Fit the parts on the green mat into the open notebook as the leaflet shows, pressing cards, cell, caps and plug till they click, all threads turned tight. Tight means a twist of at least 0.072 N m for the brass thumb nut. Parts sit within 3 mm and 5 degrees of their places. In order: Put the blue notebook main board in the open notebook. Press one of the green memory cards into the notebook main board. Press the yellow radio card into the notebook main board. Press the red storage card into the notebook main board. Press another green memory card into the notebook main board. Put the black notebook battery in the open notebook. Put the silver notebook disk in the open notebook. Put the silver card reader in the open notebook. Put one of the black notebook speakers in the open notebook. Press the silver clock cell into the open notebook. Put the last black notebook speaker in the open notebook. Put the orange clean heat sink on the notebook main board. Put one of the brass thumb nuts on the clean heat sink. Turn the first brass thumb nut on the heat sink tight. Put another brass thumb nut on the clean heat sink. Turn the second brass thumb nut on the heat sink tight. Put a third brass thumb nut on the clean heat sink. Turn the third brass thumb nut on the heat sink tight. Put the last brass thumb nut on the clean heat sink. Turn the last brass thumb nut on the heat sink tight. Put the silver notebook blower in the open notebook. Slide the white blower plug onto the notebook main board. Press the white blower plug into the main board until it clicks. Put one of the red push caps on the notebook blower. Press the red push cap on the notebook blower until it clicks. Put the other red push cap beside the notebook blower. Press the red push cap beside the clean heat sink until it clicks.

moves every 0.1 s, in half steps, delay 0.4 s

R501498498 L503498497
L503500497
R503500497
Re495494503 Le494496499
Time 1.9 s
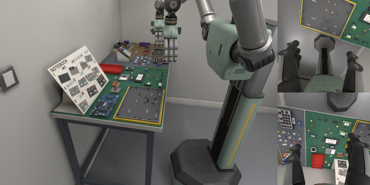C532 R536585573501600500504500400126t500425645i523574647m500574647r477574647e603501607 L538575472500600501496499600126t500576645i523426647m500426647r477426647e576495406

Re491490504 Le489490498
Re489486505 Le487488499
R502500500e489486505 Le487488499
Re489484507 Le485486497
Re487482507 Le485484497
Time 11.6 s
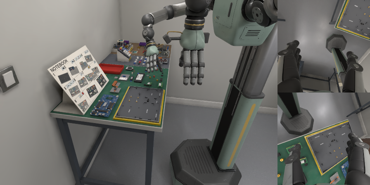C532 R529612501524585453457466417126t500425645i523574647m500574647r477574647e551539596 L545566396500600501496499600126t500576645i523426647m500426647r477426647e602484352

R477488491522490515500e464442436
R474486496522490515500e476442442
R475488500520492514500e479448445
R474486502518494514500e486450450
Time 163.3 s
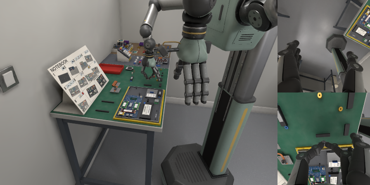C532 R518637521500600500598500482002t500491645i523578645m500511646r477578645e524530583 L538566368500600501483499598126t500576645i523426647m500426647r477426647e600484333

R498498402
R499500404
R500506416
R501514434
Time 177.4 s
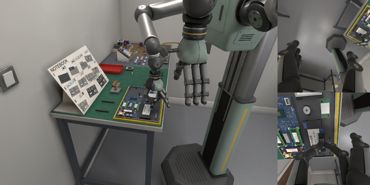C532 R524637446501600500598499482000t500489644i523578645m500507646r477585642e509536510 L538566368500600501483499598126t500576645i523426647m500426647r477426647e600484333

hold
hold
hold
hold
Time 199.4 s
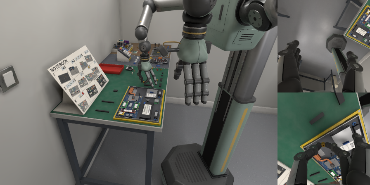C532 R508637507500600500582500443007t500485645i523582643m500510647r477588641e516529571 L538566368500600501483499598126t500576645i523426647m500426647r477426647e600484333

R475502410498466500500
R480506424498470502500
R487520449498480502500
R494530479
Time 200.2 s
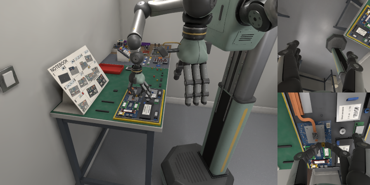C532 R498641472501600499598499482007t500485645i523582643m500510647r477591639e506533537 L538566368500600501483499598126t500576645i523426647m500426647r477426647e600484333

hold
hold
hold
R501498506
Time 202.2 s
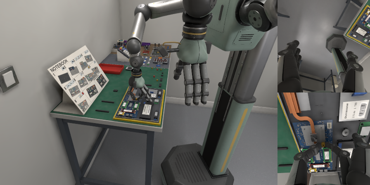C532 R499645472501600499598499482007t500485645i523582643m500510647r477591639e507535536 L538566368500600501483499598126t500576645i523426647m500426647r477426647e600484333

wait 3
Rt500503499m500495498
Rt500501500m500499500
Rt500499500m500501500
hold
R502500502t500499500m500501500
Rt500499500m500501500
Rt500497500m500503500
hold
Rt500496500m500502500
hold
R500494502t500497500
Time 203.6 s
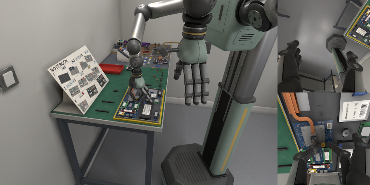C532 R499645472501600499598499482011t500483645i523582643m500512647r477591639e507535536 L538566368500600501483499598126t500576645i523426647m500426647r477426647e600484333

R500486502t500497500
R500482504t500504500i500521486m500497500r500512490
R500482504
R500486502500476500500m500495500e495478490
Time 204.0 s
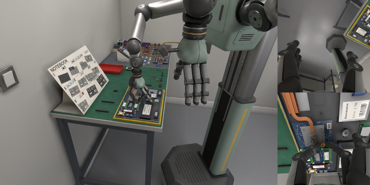C532 R499645472501600499598499482015t500481645i523582643m500514647r477591639e507535536 L538566368500600501483499598126t500576645i523426647m500426647r477426647e600484333

R500494502500432500500t500505500m500495500r500505495
R502498502500400502500t500505500m500495500
R502498502500390502500t500505500m500494500
R500498500500392500500t500505500
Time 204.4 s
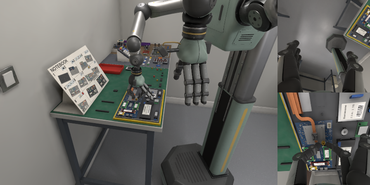C532 R498642472501600499599499489009t500484645i523601631m500511647r477599632e506532536 L538566368500600501483499598126t500576645i523426647m500426647r477426647e600484333

R500498502500392500500t500505500
R502498502500390500500t500505500
R502498502500390500500t500503499i500499500m500495498r500504497e499486488
R502498502500390500500t500504498i500497502m500493497r500502499e500500498
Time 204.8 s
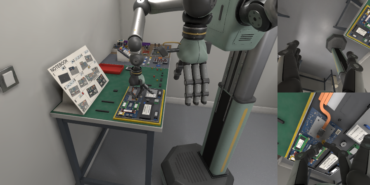C532 R498642472500600500578500563000t500489645i523602629m500505647r477598633e505526532 L538566368500600501483499598126t500576645i523426647m500426647r477426647e600484333

R502498502498390500500t500503498i500497503m500494497r500500499e500498500
R502498504500392500500i500495504m500494497r500498502e500502498
R500498504500390500500i500495504m500494497r500498502e500504496
R502500502500388500500i500494504e499502494
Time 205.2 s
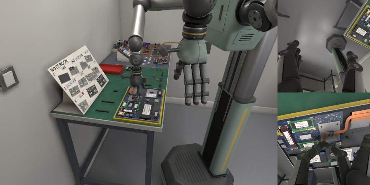C532 R498641472500600500504500600000t500491645i523601631m500505647r477600632e505522530 L538566368500600501483499598126t500576645i523426647m500426647r477426647e600484333

R500498500500392500500i500494504
R502506502500414500500m500495498r500499500
R502518502498460500500
R502520504498516500500r500499501
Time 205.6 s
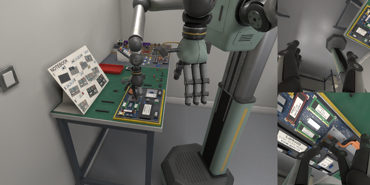C532 R498641472500600500429500571000t500491645i523596635m500505647r477597634e505522530 L538566368500600501483499598126t500576645i523426647m500426647r477426647e600484333

R504518502500570498500t500503498i500499501m500495499r500496503
R504518502500600498500m500497499
R506518501500612498500m500497500r500499501
R506516501500612498500t500504499r500499500
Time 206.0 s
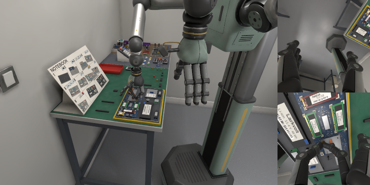C532 R498642472500600500411500545000t500490645i523591637m500503645r477596635e504521528 L538566368500600501483499598126t500576645i523426647m500426647r477426647e600484333

R506516501500612500500
R506516501500612500500t500505499m500496500r500501499
R504516502498612498500r500499501
R504516502498614498500
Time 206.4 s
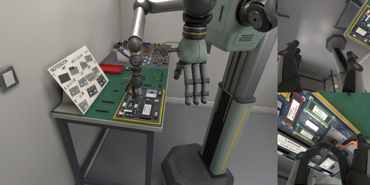C532 R498643473500600500469500595000t500490644i523591638m500503644r477593637e505528533 L538566368500600501483499598126t500576645i523426647m500426647r477426647e600485333

R504516502500612498500t500504499e508530503
R504516502500614500500r500499500e506522499
R504516502500612500500
R502516502500612498500
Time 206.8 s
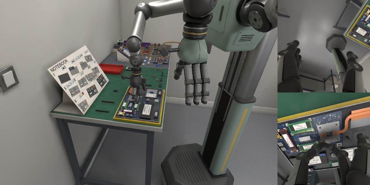C532 R498643472500600499549500587000t500491645i523591638m500504644r477592637e507535537 L538566368500600501483499598126t500576645i523426647m500426647r477426647e600485333

R502516502500614498500
R502516502500614500500
R502516502500614500500e506518499
R500516502500614500500r500500501e504512498
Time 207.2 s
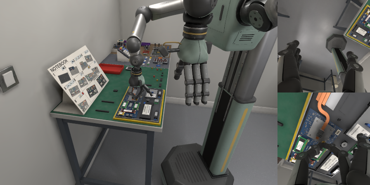C532 R498643472500600500597500522000t500490645i523591638m500504644r477591638e508540538 L538566368500600501483499598126t500576645i523426647m500426647r477426647e600484333

R500516504500612500500e502506498
R500516504500612500500e504510500
R500516504500612500500r500501499e502506498
R501516506500612500500r500503498e504514498
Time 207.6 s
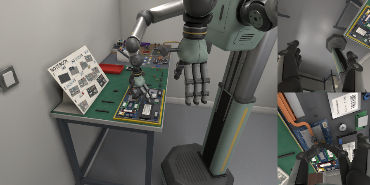C532 R498643472500600500581500442000t500490645i523591638m500503644r477592637e509543539 L538566368500600501483499598126t500576645i523426647m500426647r477426647e600484333

R501516506500614500500e504514498
R501516508500614500500r500501499e502506498
R503516508500614500500r500501499e502508498
R503516508500590498500
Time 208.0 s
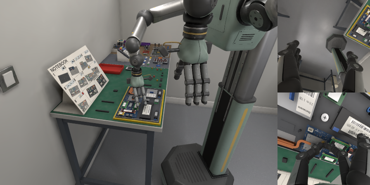C532 R498643472500600500512500401000t500490645i523591638m500503644r477592637e509543539 L538566368500600501483499598126t500576645i523426647m500426647r477426647e600484333

R503516508500542498500r500499500
Rr500498501
R505516508502504500500r500497502
Rr500498502
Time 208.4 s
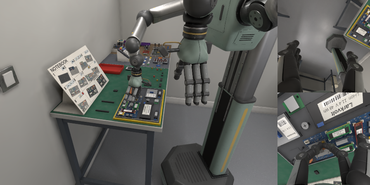C532 R498643472500600499439499420000t500490645i523591638m500503644r477595636e509544539 L538566368500600501483499598126t500576645i523426647m500426647r477426647e600484333

hold
R505508508t500504499i500501499m500497501r500499500
R505496508t500502499i500506496m500501501r500504496e494482497
R503492506500476500500t500499500i500510492m500505502r500509493e489468493
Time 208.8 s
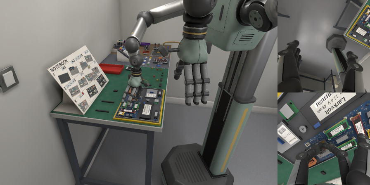C532 R498643472500600500435500424000t500490645i523591638m500503644r477592637e509544539 L538566368500600501483499598126t500576645i523426647m500426647r477426647e600484333

R502494504500432500500t500498500i500510492m500506501r500511492e491470491
R504496502500402500500i500507494
R502496502500392500500r500504497
R500498502500390500500t500505500m500495500e493472489
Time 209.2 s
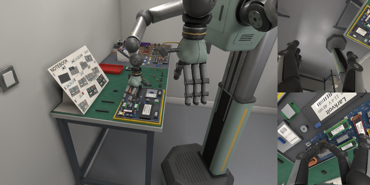C532 R498642472500600500441500419000t500490645i523595635m500506646r477595635e508541539 L537566368500600501483499598126t500576645i523426647m500426647r477426647e600484333

R500498502500390500500t500503499m500496499
R502498502500390500500t500504499i500497503m500494498r500498502e492468485
R502500502498390500500t500504499i500495504m500495498r500497503
R502498502500390500500t500504499i500494505r500496503
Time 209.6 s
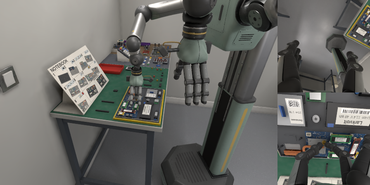C532 R498642472500600500516500401003t500489645i523602629m500509647r477602630e507535537 L538566368500600501483499598126t500576645i523426647m500426647r477426647e600484333

R502498502500392500500i500494505r500496503e496470480
R500498500500392500500i500495504r500497502
R500500502500392500500i500495504m500495498r500495503
R502500502500390500500r500495504e499486486
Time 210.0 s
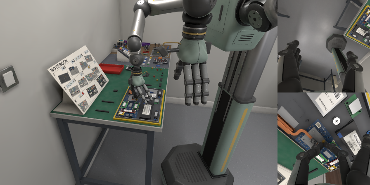C532 R498641472500600500585500447000t500492645i523598633m500506646r477599632e505528534 L538566368500600501483499598126t500576645i523426647m500426647r477426647e600484333

R500498502498392500500r500496503e500492496
R502500504498388500500r500497502e500498500
R502500504500390500500e500504500
R502498502500392500500e500500496
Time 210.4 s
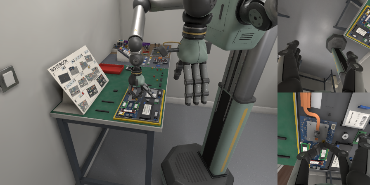C532 R498641472500600500597500526000t500492645i523593637m500506646r477594636e505523530 L538566368500600501483499598126t500576645i523426647m500426647r477426647e600484333

R502498502500390500500e500502496
R502498502500388502500e500502496
R502498502500392500500e499502494
R500498502498392500500e500502500
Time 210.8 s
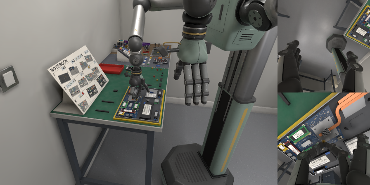C532 R498642472501600500545500589000t500492645i523592638m500506646r477590638e505522530 L538566368500600501483499598126t500576645i523426647m500426647r477426647e600484333

R500500502498392500500m500496498
R502506504500416500500e501498492
R502518502500460500500e502526500
R502522502500514500500e503542508
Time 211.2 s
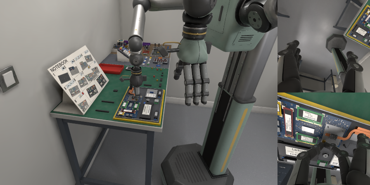C532 R498641472501600500463500593000t500492645i523592638m500506646r477591638e505522530 L538566368500600501483499598126t500576645i523426647m500426647r477426647e600484333

R504516502500570500500
R502516502500602500500
R502516504500610498500
R502516504498612498500
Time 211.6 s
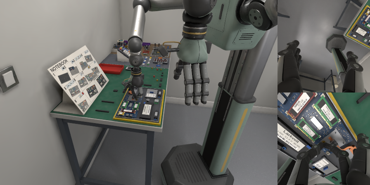C532 R498643472500600500436500577000t500492645i523592638m500506644r477591638e505524531 L538566368500600501483499598126t500576645i523426647m500426647r477426647e600484333

R504516504500612500500m500496500
R504516504500612500500
R504516504500614500500e509532505
R504516504500614498500e506524499
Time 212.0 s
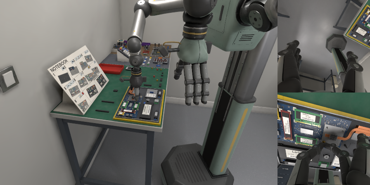C532 R498643472501600499510501599000t500492645i523592638m500506644r477591638e506532535 L538566368500600501483499598126t500576645i523426647m500426647r477426647e600484333

R502516502500614498500
R502516504500612500500
R504516504500610500500
R502516504500612500500
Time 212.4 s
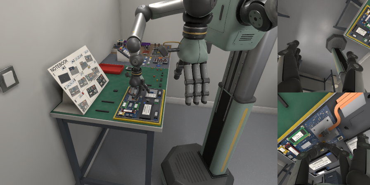C532 R498643472500600500580500559000t500492645i523592638m500506644r477591638e507537537 L538566368500600501483499598126t500576645i523426647m500426647r477426647e600484333

R502516504500614500500e506520499
R502516504500614500500e504512498
R502516504500612498500e502506496
R502516504500614498500e504510498
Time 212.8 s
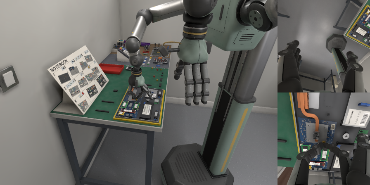C532 R498643472500600500598500481000t500492645i523592638m500506644r477591638e509543539 L538566368500600501483499598126t500576645i523426647m500426647r477426647e600484333

R502516504500614500500e502508496
R502516504500614500500e502508496
R503516506500612500500e502506496
R503516506500614498500e504512498
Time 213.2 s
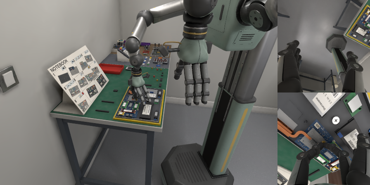C532 R498643472500600500551500414000t500492645i523592638m500505644r477591638e509543539 L538566368500600501483499598126t500576645i523426647m500426647r477426647e600484333

R503516506500612498500e502508496
R505516506500588500500e500502496
R505516506500542500500e502506496
hold
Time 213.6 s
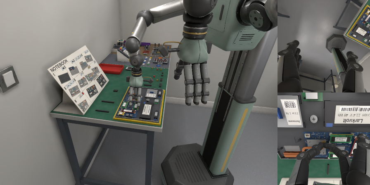C532 R498643472500600500470500405000t500492645i523592638m500505644r477591638e509543539 L538566368500600501483499598126t500576645i523426647m500426647r477426647e600484333

hold
hold
R505504506t500503499i500501499r500501499
R504492504500494500500t500500499i500505496m500501501r500506496e493480495
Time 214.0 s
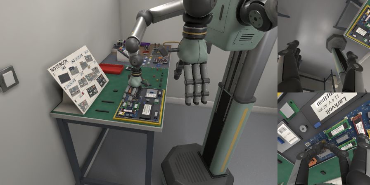C532 R498643472500600499436500423000t500492645i523592638m500505644r477591638e509543539 L538566368500600501483499598126t500576645i523426647m500426647r477426647e600484333

R502492504500456500500t500497500i500509493m500504501r500510493e487460487
R502494502500414500500t500496500i500510492m500504501r500509493
R502496502500396500500r500507494
R502496502500390500500t500502500m500499501
R502498502500388500500t500505500m500496500
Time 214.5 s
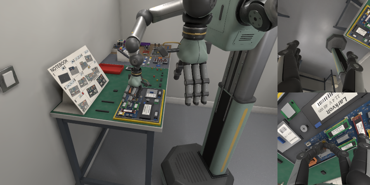C532 R498642472500600500441500419000t500491645i523594636m500507646r477594636e508538538 L537566368500600501483499598126t500576645i523426647m500426647r477426647e600484333

R502500502500388500500m500495500
R500500502500392500500t500501500m500498499
R500498502498392500500t500503499i500497503m500494498r500497503
R502498502498390500500t500504498i500495504r500495504
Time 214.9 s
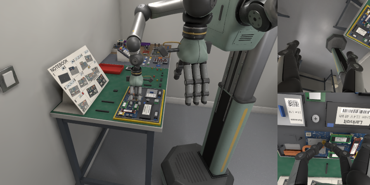C532 R498641472500600500516500401002t500489645i523602629m500509647r477602630e506533536 L538566368500600501483499598126t500576645i523426647m500426647r477426647e600484333

R502498502500390500500i500494505m500494498r500494505e496470478
R502498502500390500500r500494505
R500498502500392500500t500503499i500495504r500494504
R502500502500390500500r500495504e499490490
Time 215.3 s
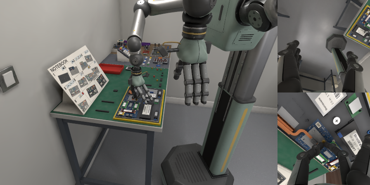C532 R498642472500600500584499446000t500492645i523602630m500506647r477601630e505528534 L538566368500600501483499598126t500576645i523426647m500426647r477426647e600484333

R502500502498392500500r500496503e500504502
R502500502498390500500e500504500
R500498504500390502500r500498501e499502494
R500498502500388502500e500504496
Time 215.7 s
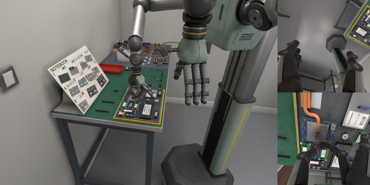C532 R498641472501600500597499526000t500492645i523595635m500506647r477594636e505522530 L538566368500600501483499598126t500576645i523426647m500426647r477426647e600484333

R502498502500390500500e499500494
R502498502500392500500e500502496
R502498502498392500500e500498496
R502500504500392500500m500496498e500502496
